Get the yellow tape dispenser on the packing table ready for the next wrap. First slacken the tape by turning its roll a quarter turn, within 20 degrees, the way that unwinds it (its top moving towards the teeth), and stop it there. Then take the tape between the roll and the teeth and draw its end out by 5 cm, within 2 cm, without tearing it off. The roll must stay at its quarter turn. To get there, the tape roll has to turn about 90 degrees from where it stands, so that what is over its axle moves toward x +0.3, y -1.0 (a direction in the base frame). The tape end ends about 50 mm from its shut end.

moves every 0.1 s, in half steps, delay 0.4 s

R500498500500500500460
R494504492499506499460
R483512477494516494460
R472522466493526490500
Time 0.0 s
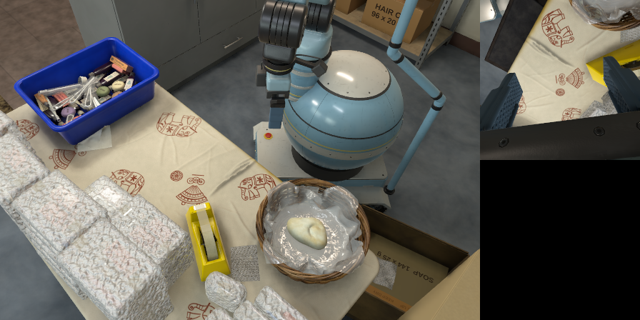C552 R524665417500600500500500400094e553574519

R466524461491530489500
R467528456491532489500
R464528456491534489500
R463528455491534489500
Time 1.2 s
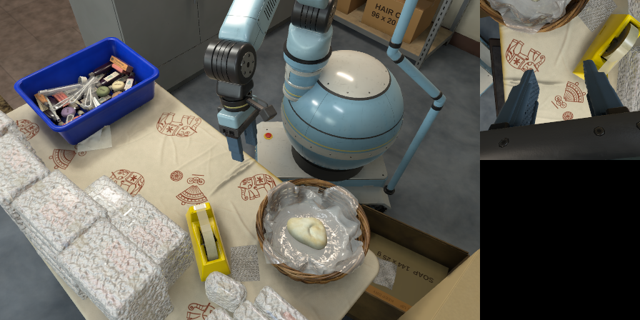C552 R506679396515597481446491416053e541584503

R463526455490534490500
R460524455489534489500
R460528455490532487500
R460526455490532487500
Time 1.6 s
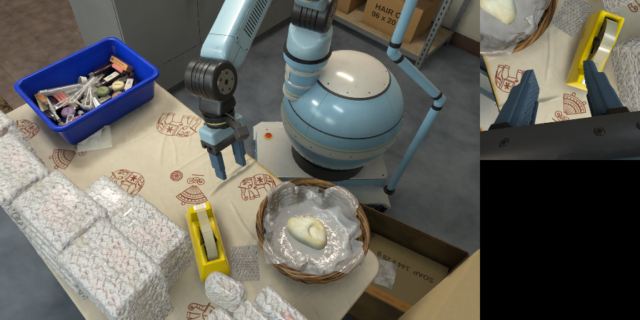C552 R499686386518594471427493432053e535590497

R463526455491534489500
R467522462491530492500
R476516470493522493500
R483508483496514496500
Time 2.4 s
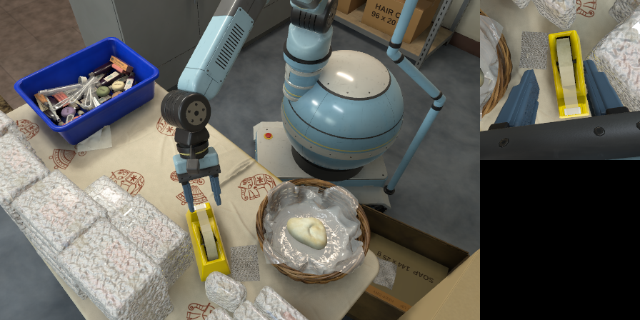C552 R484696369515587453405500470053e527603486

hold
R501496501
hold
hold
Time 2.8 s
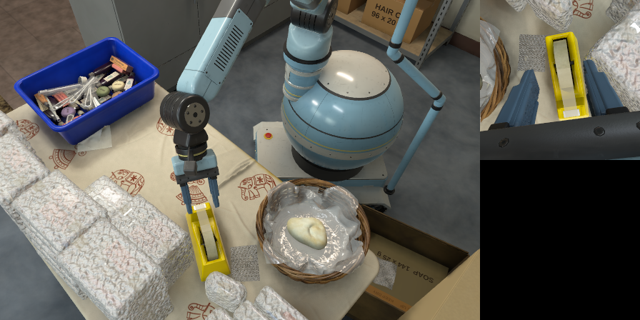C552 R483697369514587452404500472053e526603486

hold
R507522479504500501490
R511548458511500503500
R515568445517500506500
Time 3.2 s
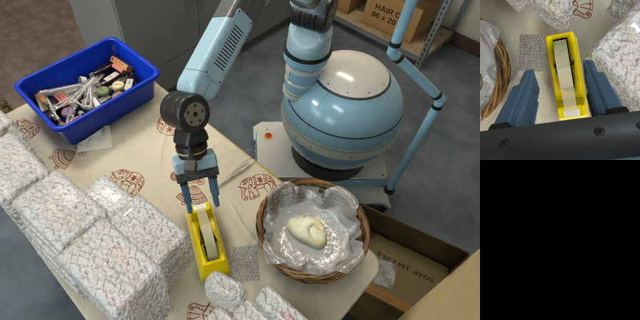C552 R483696369514587452404500472053e526603486

R513566448518500507500
R513568450520500506500
R510566459520500506492
R510562467518500507500
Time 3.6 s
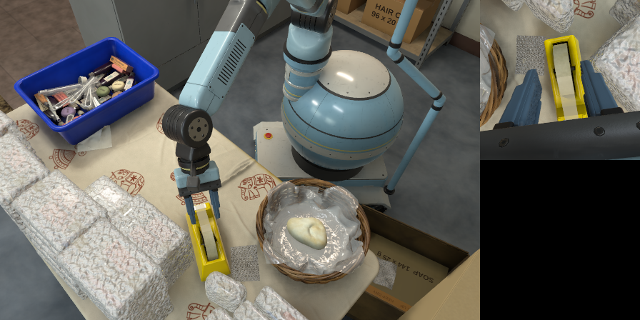C552 R485703363513589457404500471043e527608480

R507556476517500506500
R504542484514500506500
R501528493511500503500
R503512497
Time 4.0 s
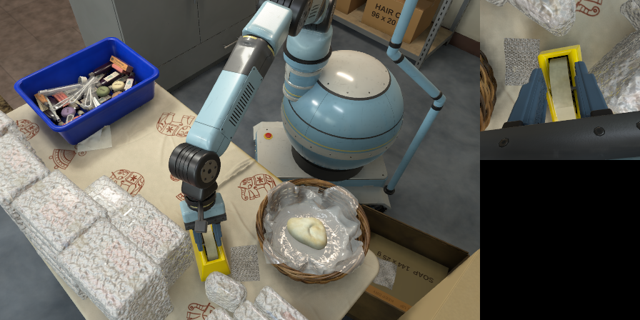C552 R487718354509595470404500471035e530625466

R500504500501500501500
hold
hold
hold
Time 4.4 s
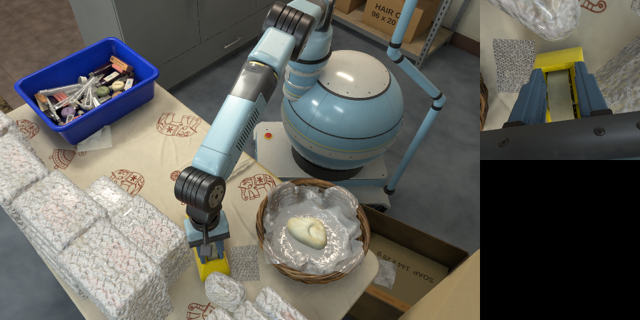C552 R487726351506598480404500471035e532638458

hold
R503498500500500500496
hold
hold
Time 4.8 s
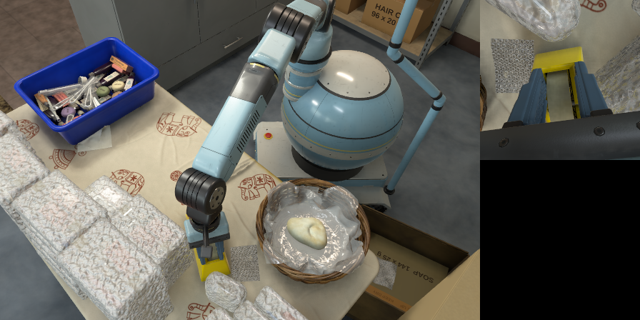C552 R487727351506598480404500471035e532639458

R500496500500500500496
hold
R497498500500500500496
hold
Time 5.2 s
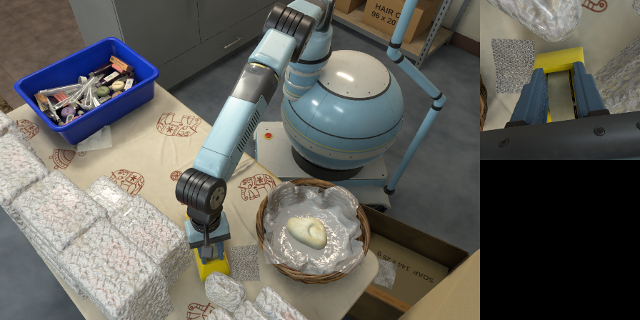C552 R488727351506598480404500471031e532639458

R497498500500500500496
hold
hold
R499498501497500500500
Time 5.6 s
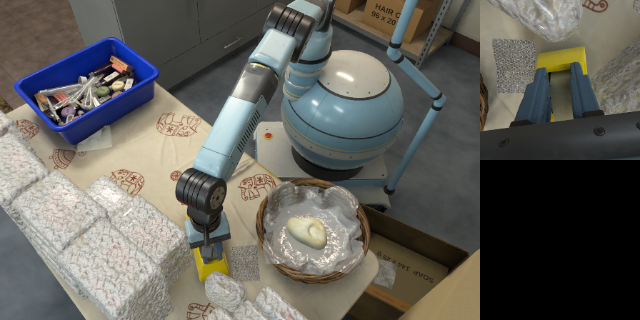C552 R488726351506598480404500471025e532639458

R496492504484500496500
R494484509469500492500
R493480513462500490500
R493480516463498489500
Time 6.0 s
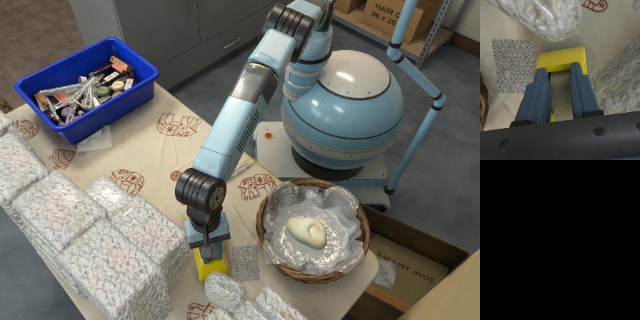C552 R488726351506598480404500472025e532639458

R494482517463498489500
R493482518462498487500
R492484520460498489500
R492486520460500489500
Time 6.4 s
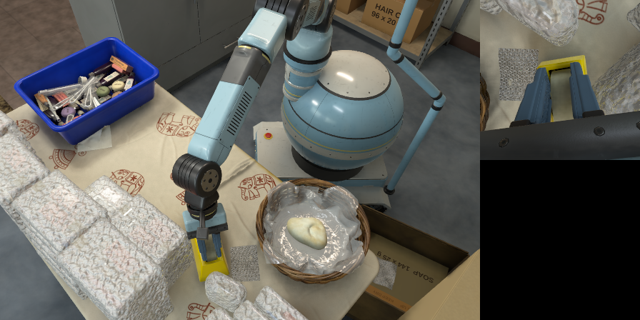C552 R487724352512590459404500472025e528628465

R492488523462500490500e396506577
R490490521463498489500e397522573
R492492517469498492500
R492494514477500494510
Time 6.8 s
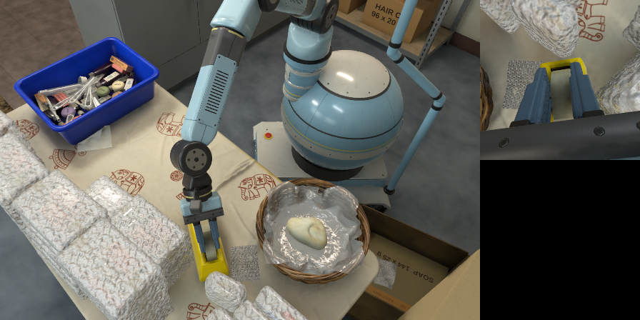C552 R487721355519574436404500471025e512620479

R493496510487500499509
hold
R500498503500500500500
hold
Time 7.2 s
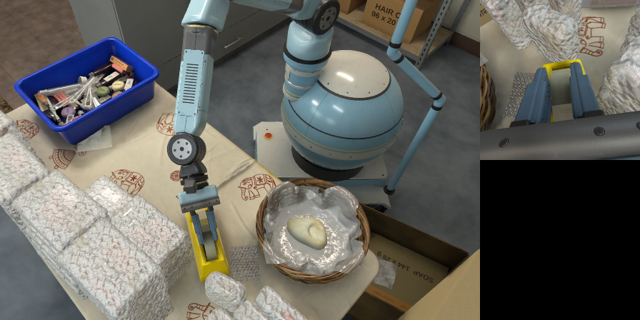C552 R486719358525555420404501471025e491624494

hold
hold
R501500496508500503500
R503502492518500507500
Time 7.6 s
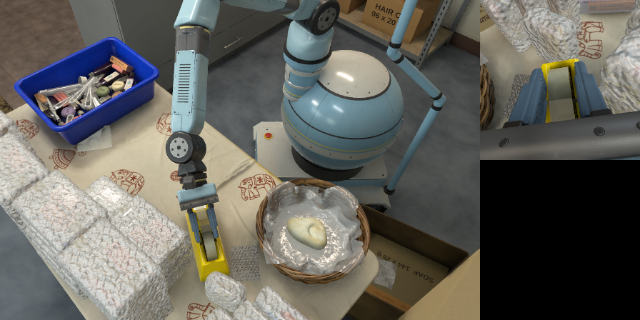C552 R485719359525551418404500471034e484627499

R510500484528500508500e600458433
R506504483535500510500e607468426
R506506483538500513500e614484419
R506508483540500514500e613498420
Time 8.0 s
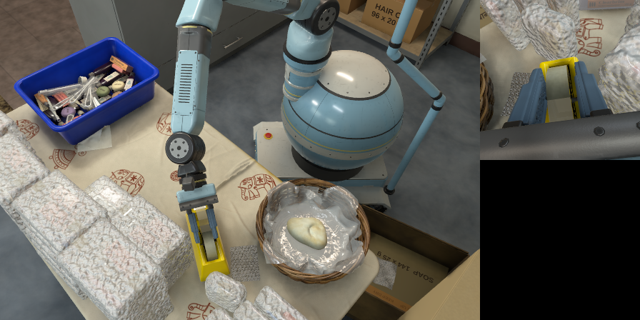C552 R485720359524555420404500471034e486626497

R506508483541502513500
R504510484540502511500
R506512486538500513500
R504514487540500514500
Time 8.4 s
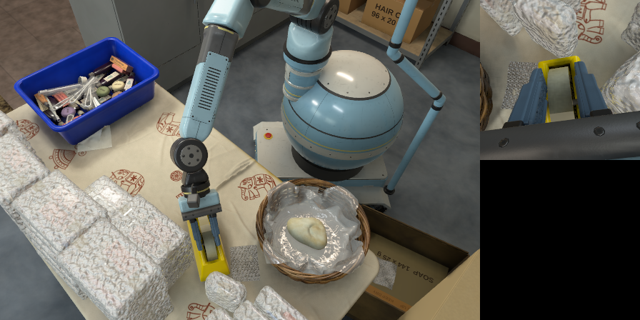C552 R486721355520574436404500471034e507619483

R507516487541500513500
R504516490537500511500
R503510494524500507500
hold
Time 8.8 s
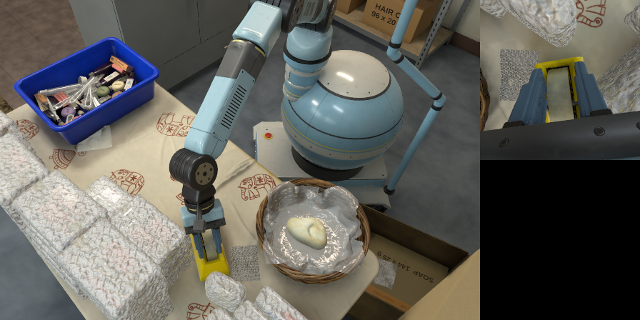C552 R487724352512591460404500471034e525625468

R500498500
hold
hold
R500498500500500500496
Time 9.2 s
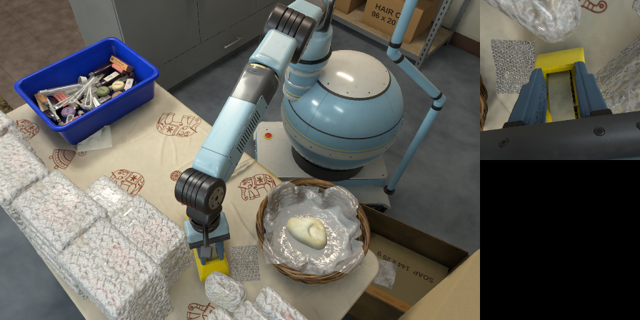C552 R488726350506598480404500471034e533639458

hold
R500498500500500500496
R500498500499500501496
hold
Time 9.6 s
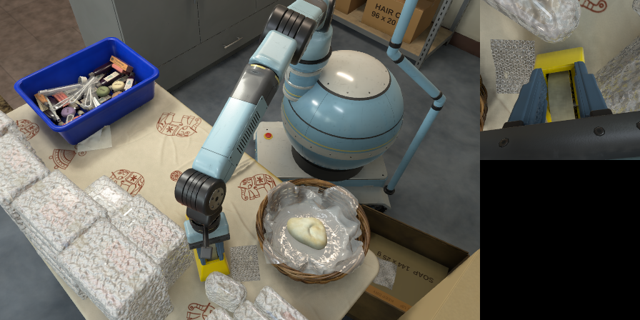C552 R488727350506598480404500471034e533640457

R497498500500500500496
hold
R499498501500500500496
R499498501
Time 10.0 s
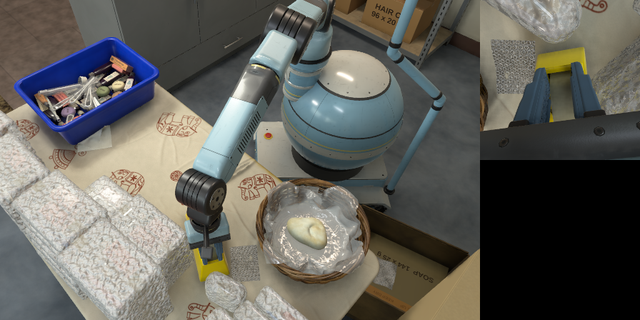C552 R488727350506598480404500472027e533639457

hold
R497494503492500497500
R496486507476500493500
R494480511465500490500
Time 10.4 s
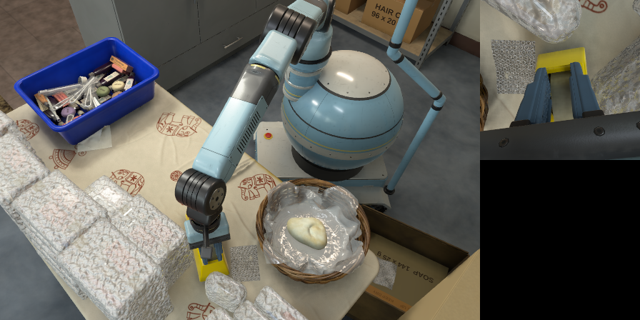C552 R488727350506598480404500472025e533639457

R494478514462500490500
R494480517463498489500
R493480518463498489500
R493482518463500489500
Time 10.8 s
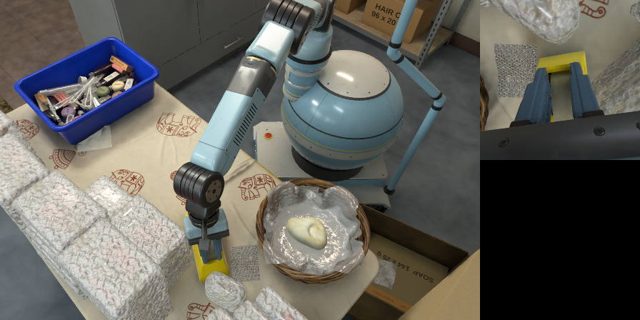C552 R488725351509595469404500472025e531634460

R494486520460500489500
R493486521463498489500e394496578
R492488523463498489500e393512577
R493492521463498489500e387532577
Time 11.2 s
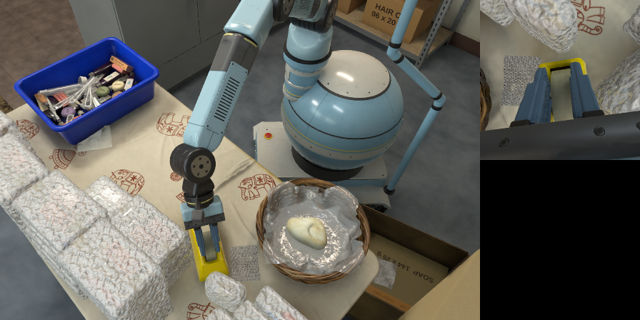C552 R487722353516581444404500472025e521622473

R492494520463500492500e373558585
R492494517473500493510e394560573
R492496511487500496509e448534538
Re487508510
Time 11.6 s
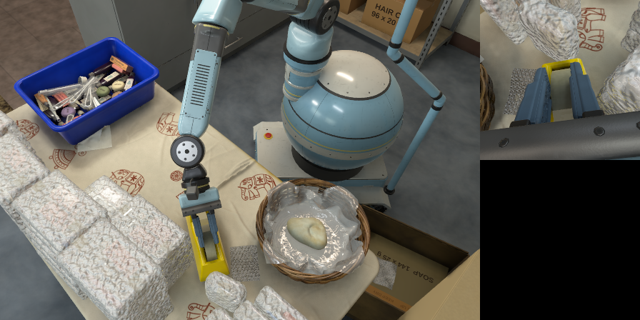C552 R486720357523561424404501472025e499620488

R500498503
hold
hold
hold
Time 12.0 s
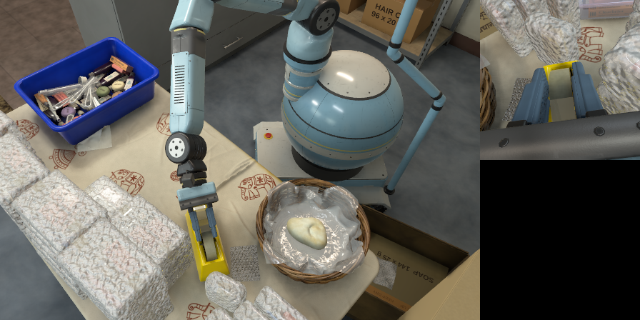C552 R485719360525547415404501472033e479631502

hold
hold
hold
hold
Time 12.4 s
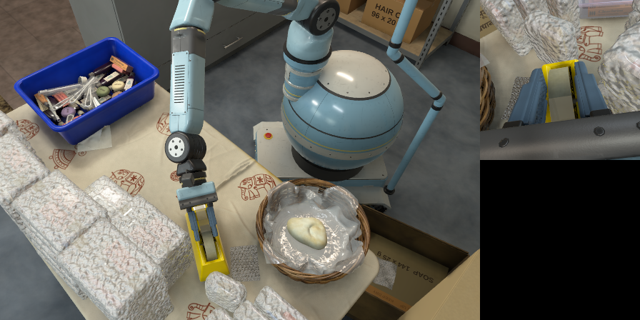C552 R485719360525547415404500472034e479630502

hold
R492508540513500504500
R479518578525500508500
R475516588527500510500
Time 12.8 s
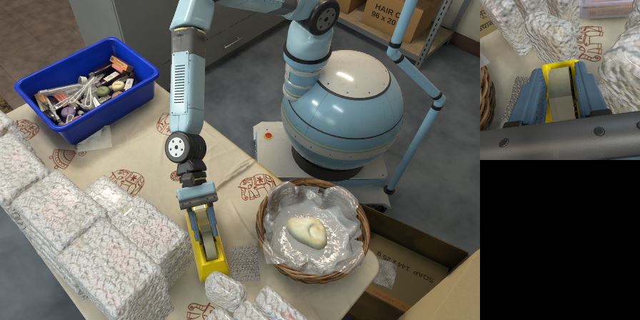C552 R485719360525547415404500472034e480630502

R476516572524500507500
R487508544516500504500
hold
hold
